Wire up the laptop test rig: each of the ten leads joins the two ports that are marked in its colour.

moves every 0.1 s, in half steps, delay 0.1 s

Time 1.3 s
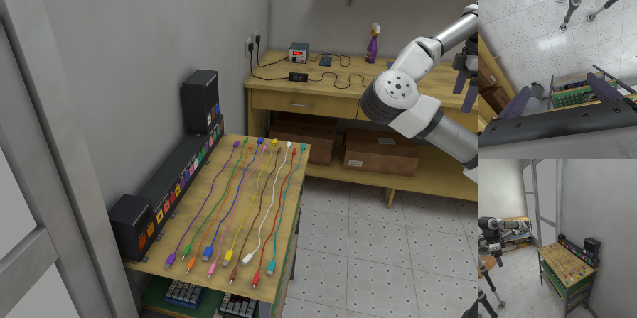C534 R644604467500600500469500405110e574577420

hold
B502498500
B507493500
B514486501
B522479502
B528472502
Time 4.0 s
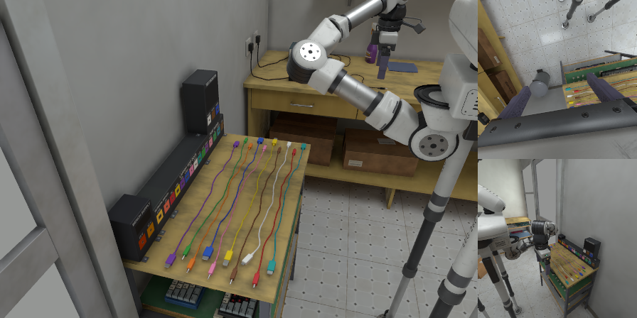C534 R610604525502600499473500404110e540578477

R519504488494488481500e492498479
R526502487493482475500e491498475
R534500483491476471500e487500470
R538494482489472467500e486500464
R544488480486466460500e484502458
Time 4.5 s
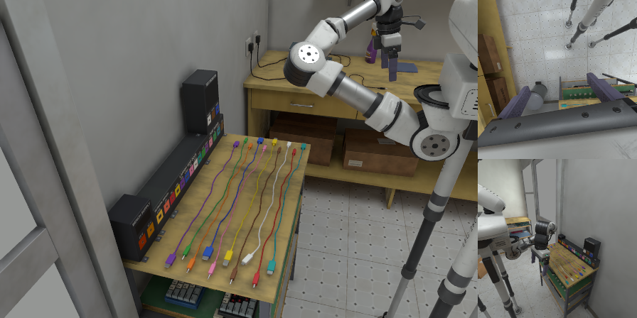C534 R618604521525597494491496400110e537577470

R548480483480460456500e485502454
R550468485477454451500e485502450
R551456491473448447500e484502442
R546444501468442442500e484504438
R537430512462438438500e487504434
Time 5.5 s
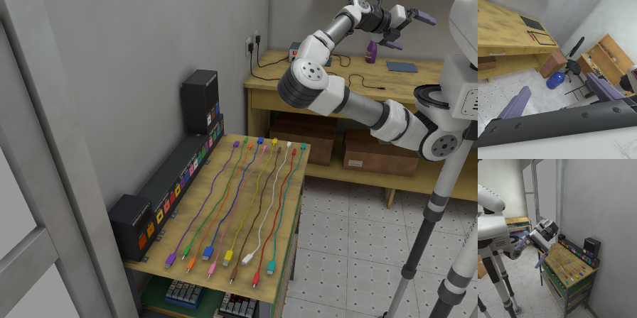C534 R630571531592523531534415461110e533577436

R395420582441422411500e509504416
R361440580439422407500e513504415
R334464571439422405500
R311492555442422401500
R298522531446422400500
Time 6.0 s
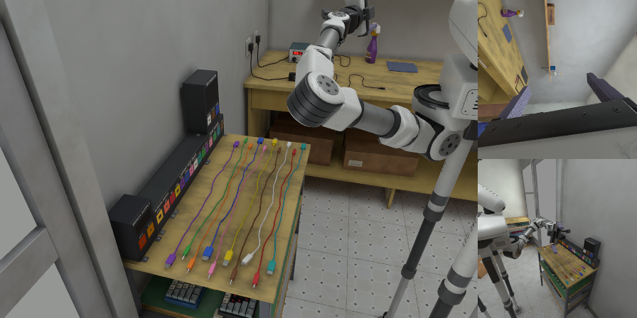C534 R592558550551490585458410515110e537577414

R290552504450422400500
R293578477454420401500e536502425
R308598448458420403500e537504429
R327610424463422410500
R349610404468424422500
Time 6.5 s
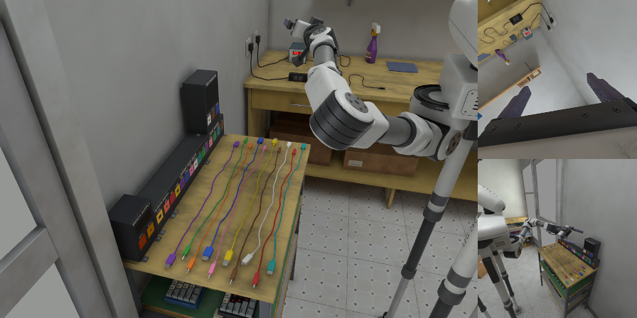C534 R544576543486511598404475489110e544578398

R369600390470426439500e539494450
R390586382471432453500e536494460
R406570380474438463500e532496465
R422556381475444471500e529494471
R438546385476448477500e527492477
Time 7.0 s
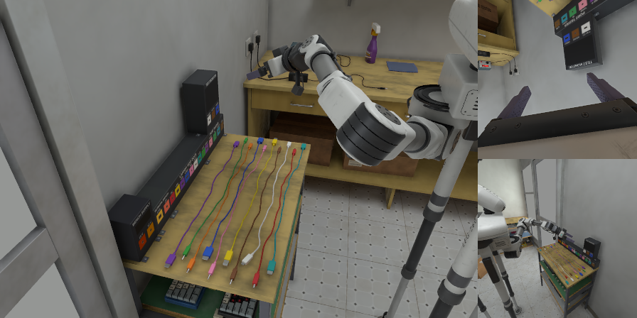C534 R512601510444553564429510430110e556578383

R453538391476454481500e524492480
R464532398478460484500e522494484
R475526407482464484500e520494486
R484522418485468486500e517494488
R491516431487474489500e515494490
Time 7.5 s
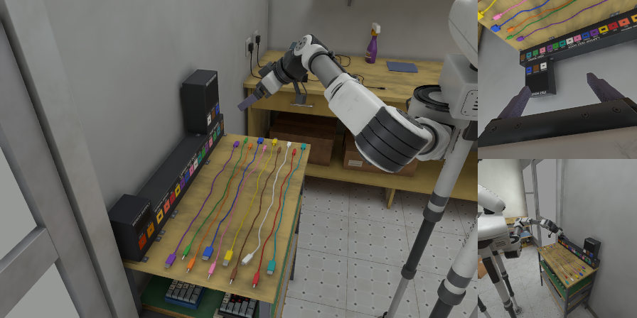C534 R504609485437570533458505409110e561578379

R494512445489480491500e511496493
R496508459491484493500e507498495
R499506474494490495500
R499504486496496498500
hold
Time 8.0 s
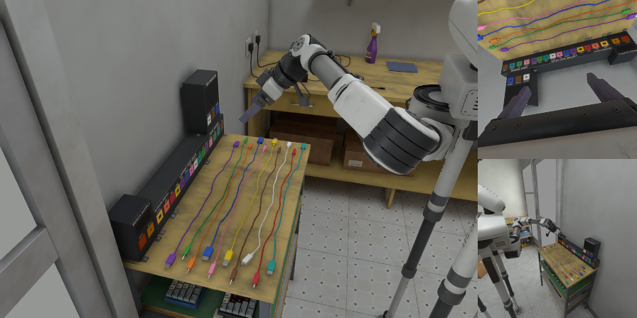C534 R503612474438576518472500404110e564577376

R500500500
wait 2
B497501500
B487504500
B474508500
B466511501
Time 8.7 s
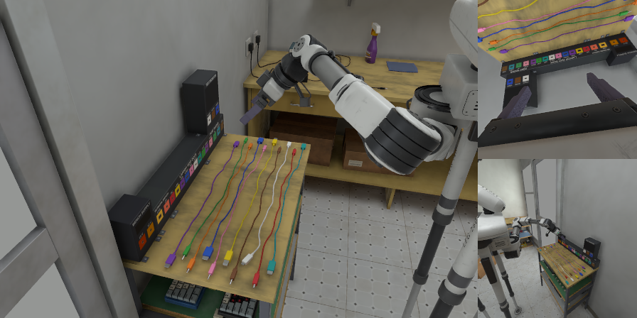C534 R505613472439577518472500404110e568577373

B469510501
B483505500
hold
hold
hold
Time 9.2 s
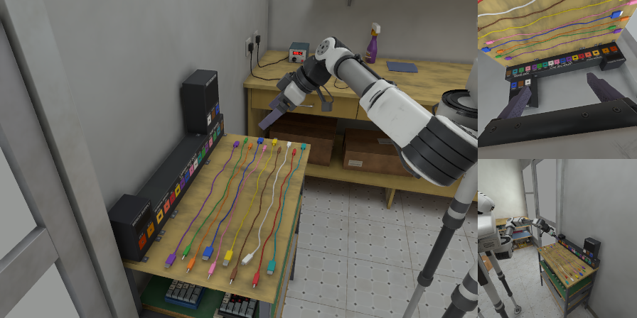C534 R515612466438577518472500404110e575577369

hold
hold
hold
R495506514500500500460e477516510
R489512531500502500460e455530524
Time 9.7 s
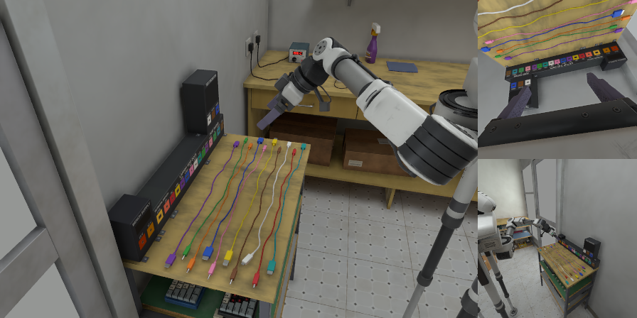C534 R514612466438577518472500404110e574578369

R482522556498510500460e444526538
R476528572496522498500e445518547
R475534584494536495500e447520549
R475540586492544495460
R480542580490548497460
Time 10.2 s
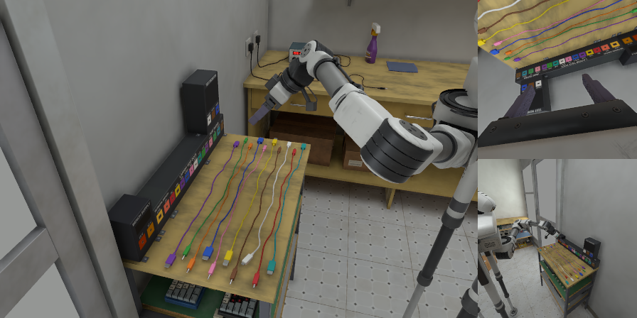C534 R510618481443578525458498409086e562583378

R482540575490550497460
R485538567492552495470
R485540563492550495500e466538541
R488540559490550495500e467534545
R488540559490550495500e467534551
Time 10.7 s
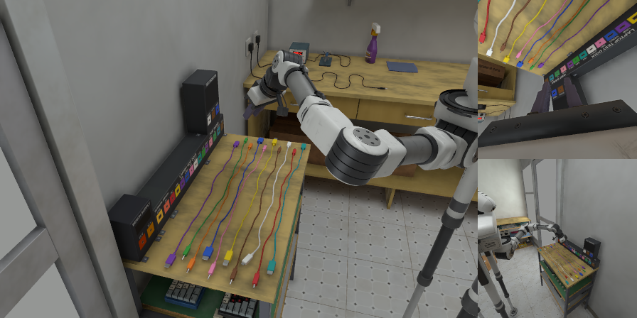C534 R505629500462583540422494438027e550593390

R488542557490550495500e468538553
R488542557492550495500e470536561
R488544557492550495500
R488546557490550497500
R486548561490550497500
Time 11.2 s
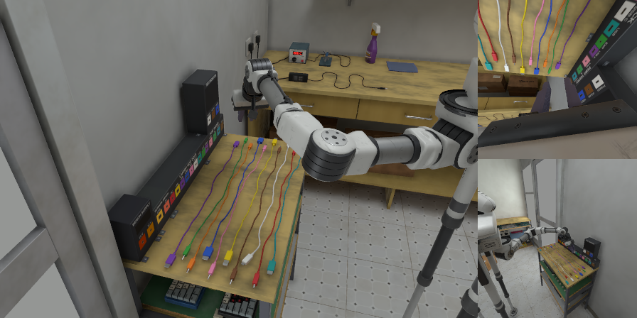C534 R502640516487588545402496480027e542603406

R483550567490550497500
R480560572490548495500
R478568576492542497500e494524620
R479572568496526500500
R480568554
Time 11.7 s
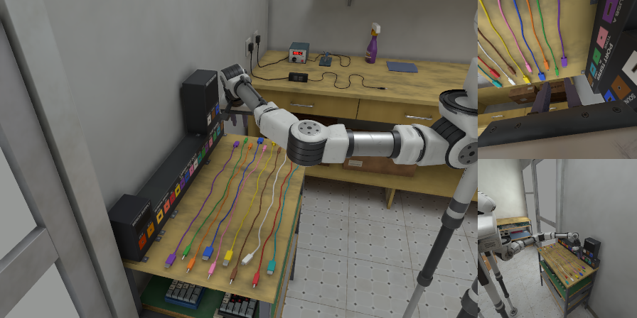C534 R497655534510592538403501524027e537611434

R483558530
R489542513
R494520503
R498506500
R500500498500500500500
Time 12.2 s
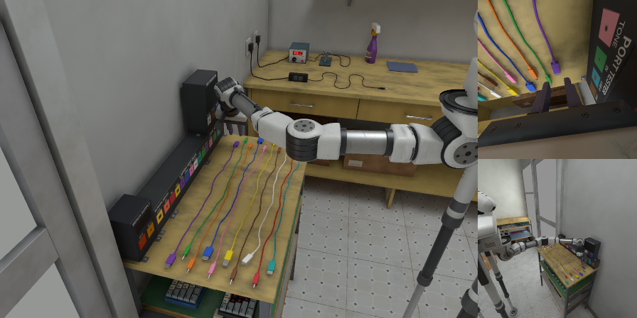C534 R493668542511592537404500528027e538618445

hold
R500502500
R500512500
R500524500498500500500
R500540500e502514504
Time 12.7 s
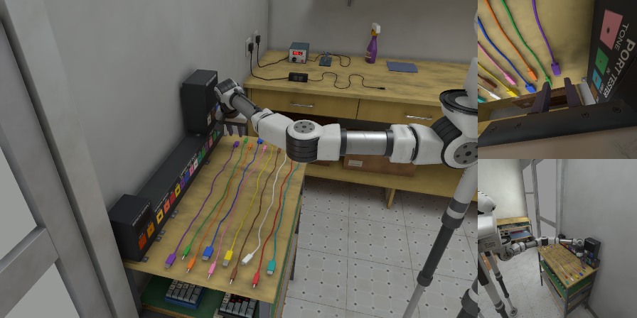C534 R494670542512592537404500528027e538618445

R498548500e502516504
R498546498
R500536500
R500520500
hold
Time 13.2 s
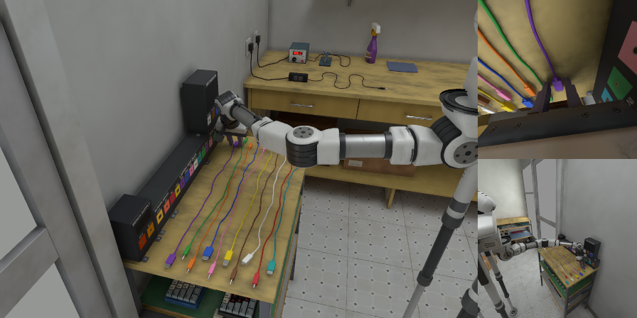C534 R493680542512592537404501529027e538623446

hold
R500502500500500500473
hold
hold
hold
hold
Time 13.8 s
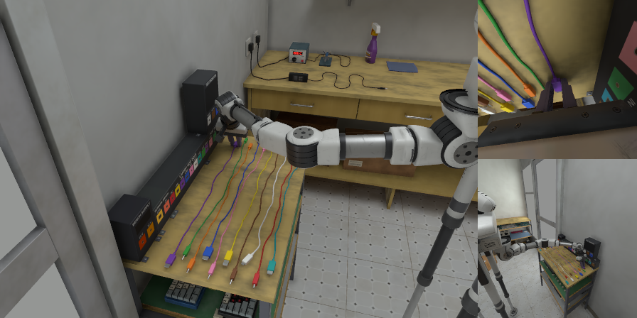C534 R493680542512592537404501529017e538623446

hold
R500488498
R500470496500496500500
R499454494500482500500
R497450492500468500500
R495450489500458500500e494464465
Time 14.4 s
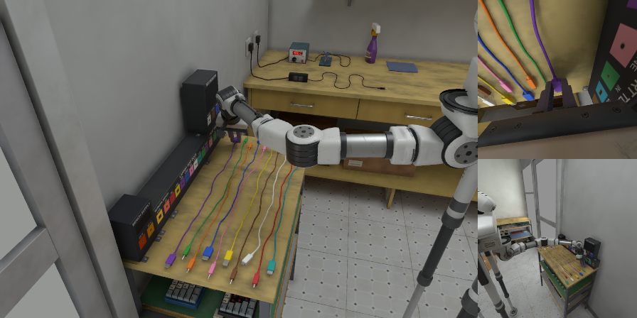C534 R493672540507592538401500516016e537620442

R495452485500452500500e494460463
R494456479500450500500e496462459
R495464473500450498500e498468464
R491470469500450498500e502468460
R492480465500448500500
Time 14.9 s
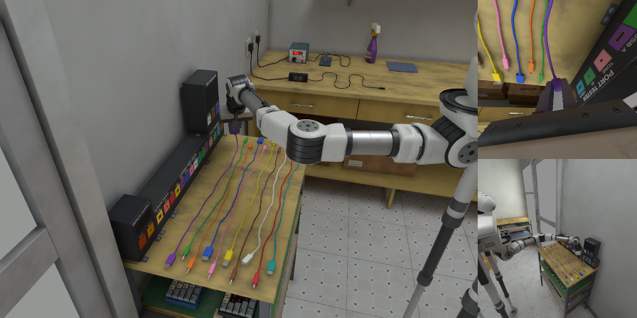C534 R491662534489592537404501471016e537610431

R492486463500448500500
R492488461500448500500
R492496457500448500500
R491500455500448500500e505474472
R491504455500448498500e504476478
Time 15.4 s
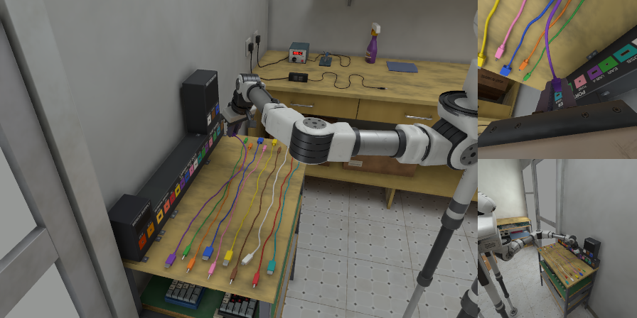C534 R489660523473592528429500430016e538604423

R487508454500448500500e504482484
R482520458498450500500e503492492
R473528465498452500500e500502504
R463538484500460500500e496514522
R458542502500472500500e494520536
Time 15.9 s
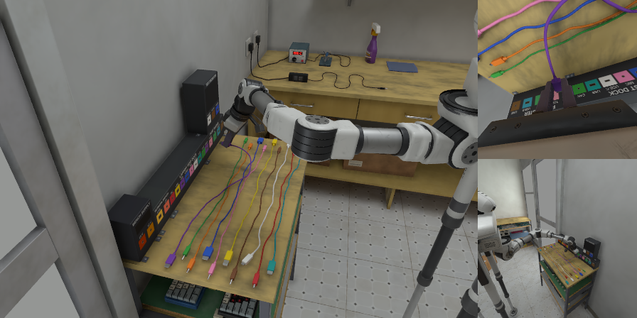C534 R484664514464592514462499407016e538602421

R459532510500484500500
R463512510
R477502506
hold
hold
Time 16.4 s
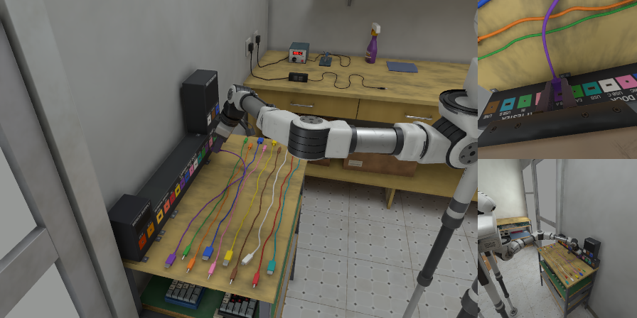C534 R476670516463592510472500404016e537606429

hold
R498500500
R494500501
R492500503
R489500505
R490500503
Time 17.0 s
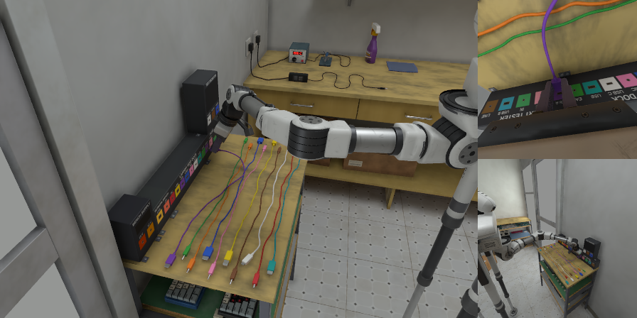C534 R474670516463592510472500404016e537607430

R490500503
R490500503
R488500503
R488500503
hold
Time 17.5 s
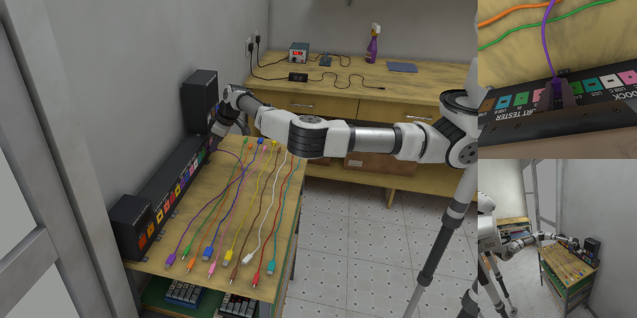C534 R472670517464593510472499404016e537607432

hold
hold
R488500503502500504500
R482500502501500506500
R476498502503500508500
R476498502503498508500
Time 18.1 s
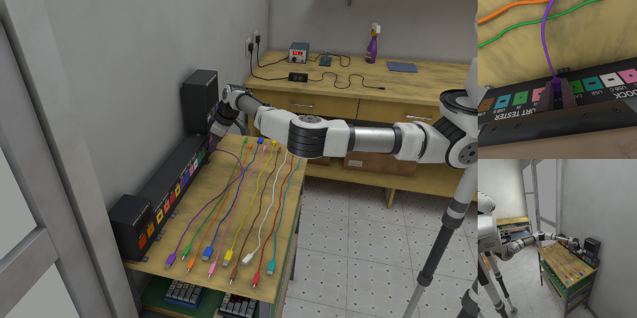C534 R471670517463592510472499404016e537608432

R478496500
hold
hold
R492498499502500504500
R502500500500500500500e500494498
R504500500e500494500
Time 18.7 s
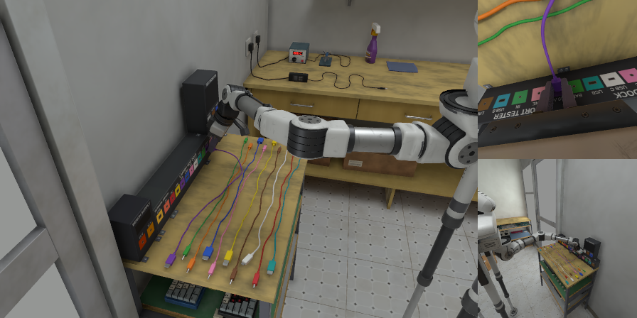C534 R471670517463592511472500404016e537607432

Re500498500
R502500498
hold
R502500498500500498510
R502500498500500498507
hold
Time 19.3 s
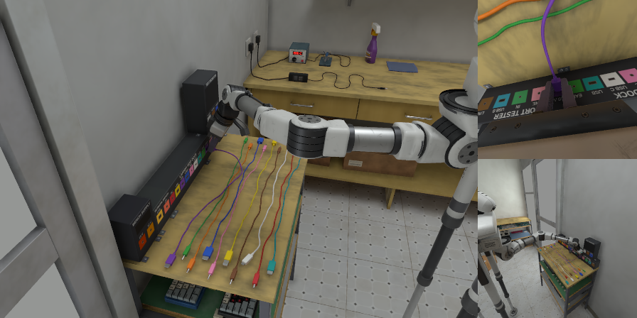C534 R471670517463592511472500404016e537607432

hold
hold
hold
R500496500
R504482498
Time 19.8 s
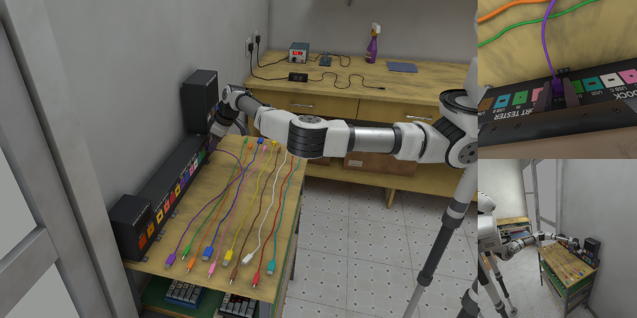C534 R471670517463592511472500404023e537607432

R507468493
R504456466500492500500
R499454436500482500503e507464450
R488466402500468500500e511466435
R480480381500458500500e511478433
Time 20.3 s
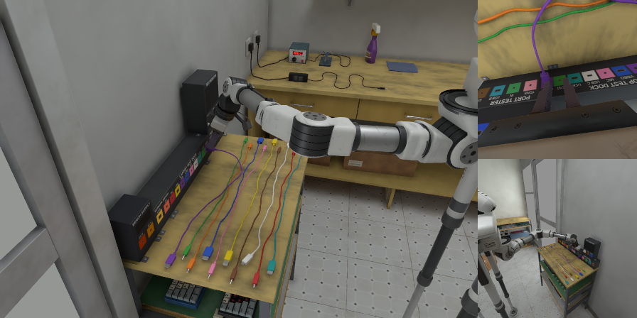C534 R472660507462592508481500402023e538602426

R476494379500450500500e512486439
R478500385498446500500e511490455
R479502393498446500500e510492465
R480502397500446500500e509492469
R482500400500446500500e509494473
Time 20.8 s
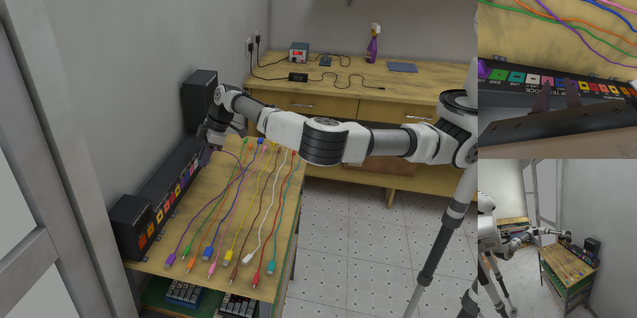C534 R466659477462592489527500404026e541598411

R482500402500448498500e509498475
R482502402500448498500e506498481
R484502400498446500500
R484502398498446500500
R483502396500446500500
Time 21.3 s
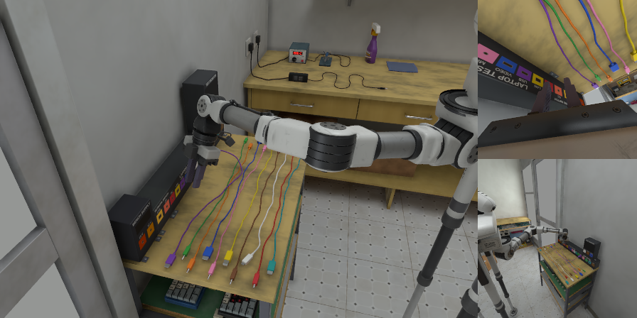C534 R462659450473592472570499429026e543597405

R480502387500448500500e506504484
R480500381500450500500e503504486
R479502375500456500500e504508484
R477508375500466500500e504512484
R475518389500482500500e501518486
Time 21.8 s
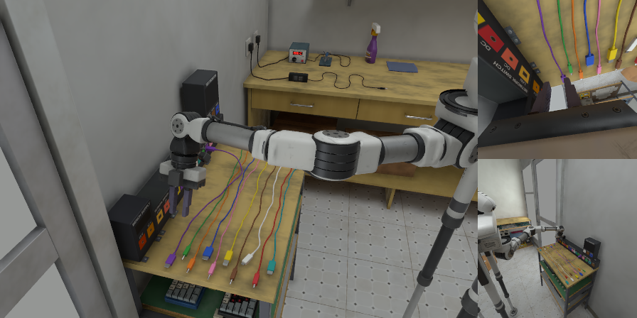C534 R456660416489592463595499469026e544600400

R477530411e501522488
R483536448
R490536479
R496524498
hold
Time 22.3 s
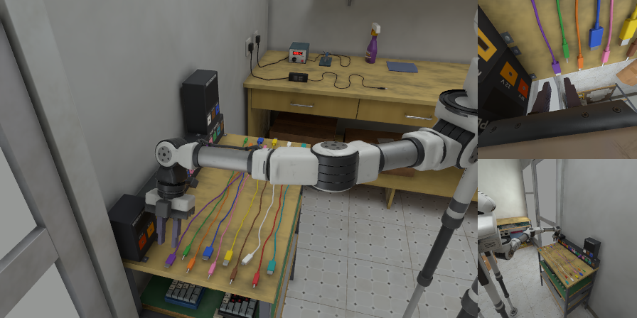C534 R452668403490592463596499471026e544605398

hold
hold
R500512500498498500500
R500526500
R500542498
R500548498500498502500
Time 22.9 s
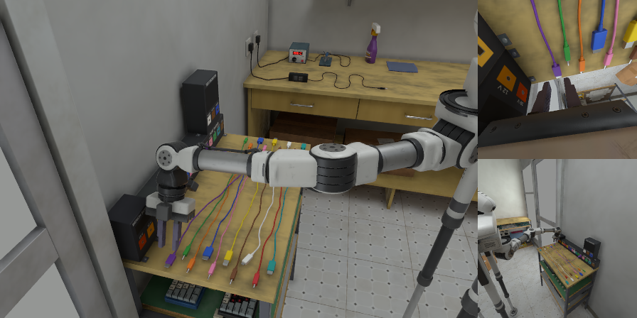C534 R452672403490592462596499472026e544609399

R502544498
R502534500
R500518500
R500508500
hold
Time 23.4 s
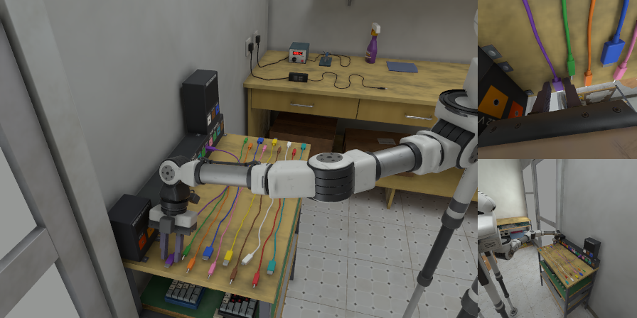C534 R452680403489592462596500472026e544613399

R500502500500500500474
hold
hold
hold
hold
hold
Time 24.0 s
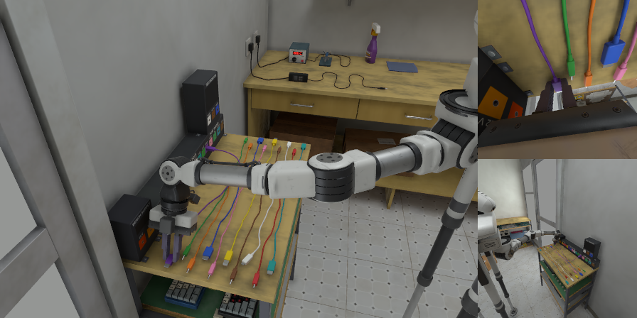C534 R452680403489592462596500472016e544613399

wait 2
R500486502
R504468504500502500500e505474492
R509442509500512500500
R516426518500522500500
R529428535500534500500
R541440549500544500500e531452449
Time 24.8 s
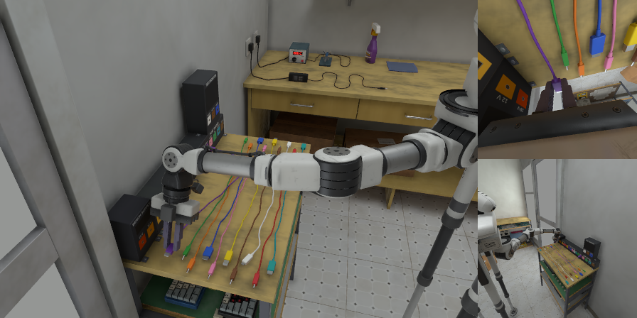C534 R454670405486592463593500464016e546605394

R549458555500550498500e537454450
R550474558500550498500
R551488556500550500500
R549496553500550500500
R547498553500550498500
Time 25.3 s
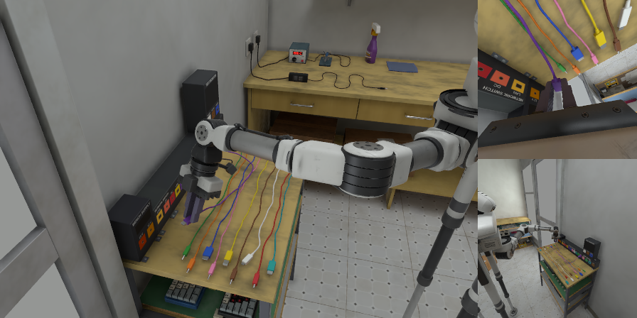C534 R468660420470592473566500425016e557595379

R545500555500550498500e523492474
R540502560502552500500e518494480
R538500562502550500500e514498485
R531500568500550498500e502504496
R520502575500550498500e493508505
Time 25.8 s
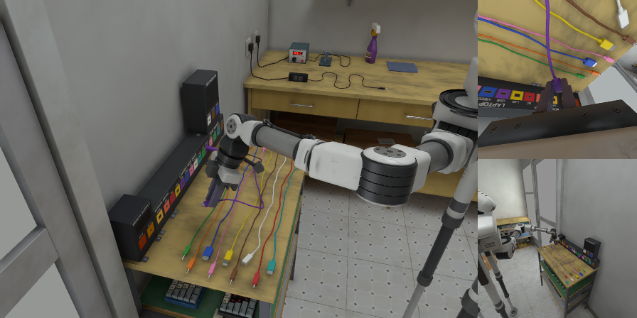C534 R479659436462592490525500403016e561594375

R500502580500550500500e480512520
R479502584500550500500e471518531
R457512586500548500500e459524548
R443528583502544500500e452536559
R437542560500528500500e458542556
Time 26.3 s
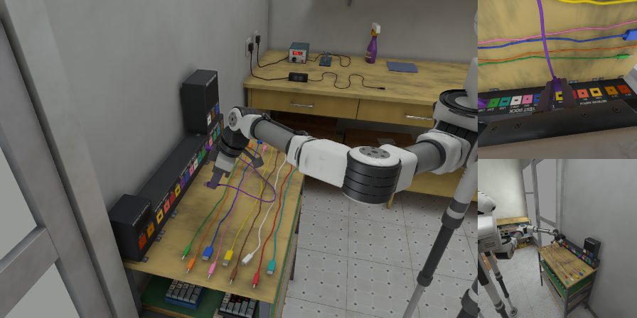C534 R474662458462592508480500402016e552600385

R440550532e467540549
R450536517e476528540
R461516510e485514529
R477504504
hold
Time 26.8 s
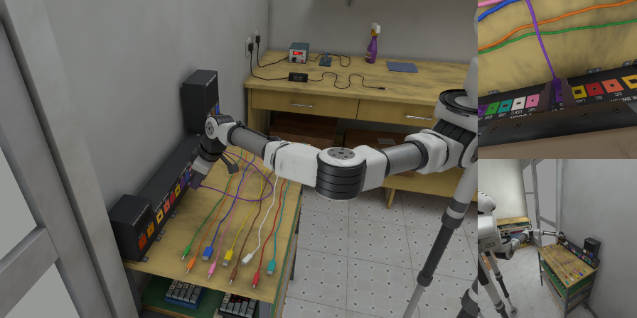C534 R462670465463592511471500404016e546606394

hold
hold
R498498500
R494498501
R490498501500500502500
R490500503
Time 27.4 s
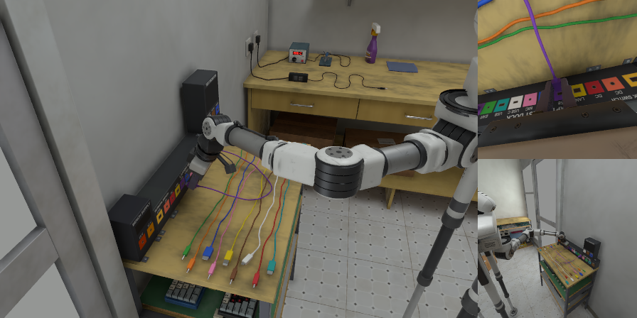C534 R460670465463592511472500404016e546607395

R492500503
R492500503
R490500501
R490500503
R490500503
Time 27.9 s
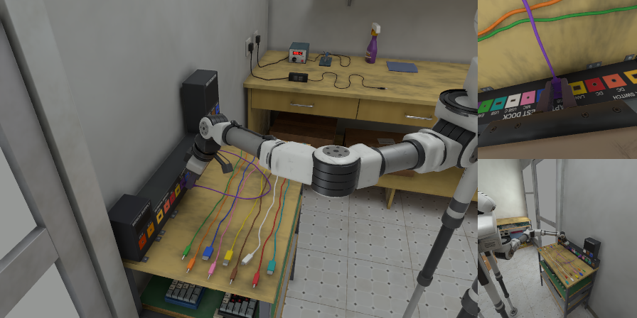C534 R458670466463592511472500404016e545607397

hold
R492500501502500502500
R494500501
hold
R492500503
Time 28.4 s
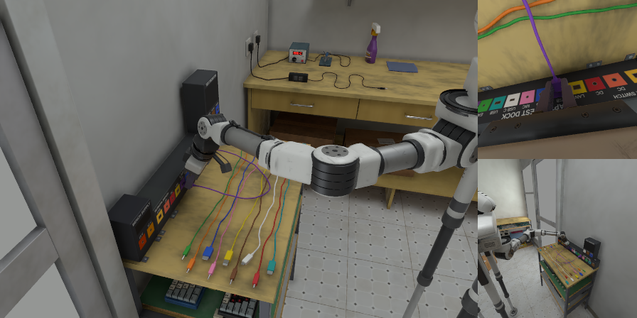C534 R458670466463592511472500404016e544608398

R486498503502500504500
R481498504501500506500
R477498504503498508500
R482498502503498508500
hold
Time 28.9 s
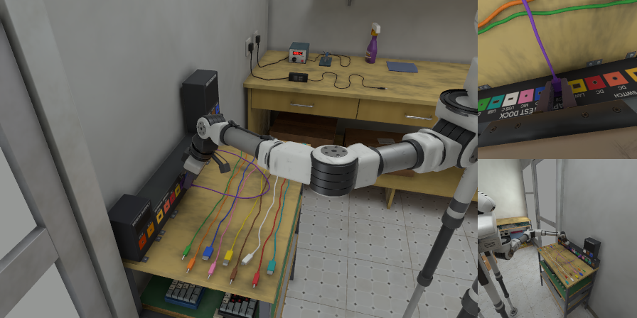C534 R456670466462592511472500404016e544608398

R488498501501500506500
R498498500500500502500
R502498500500500500500
R502500500
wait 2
R502500500500500500510
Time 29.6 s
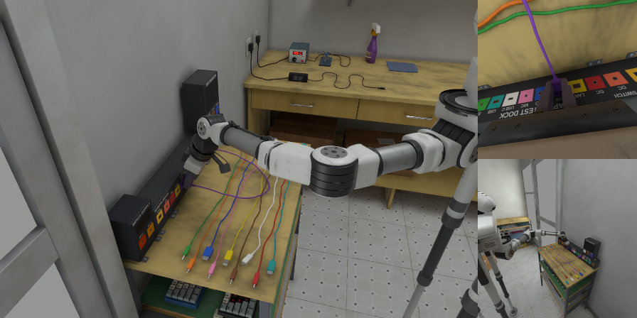C534 R456670466462592511472500404016e544608398

R502500500500500500507
hold
hold
hold
hold
R502492498
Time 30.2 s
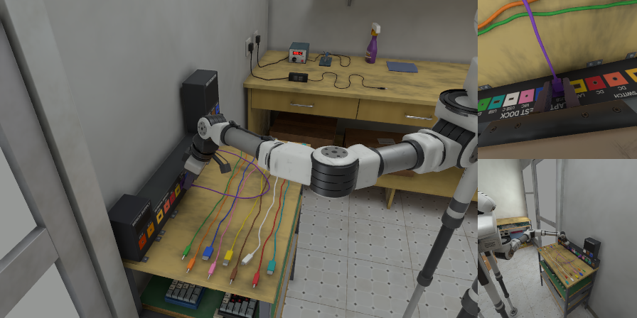C534 R457670466462592511472500404023e544608398

R506476499e502482496
R515462510500506500500e505474494
R529452533500514500497e504470498
R540458558500528500500e499480506
R546472579500540500500e492492517
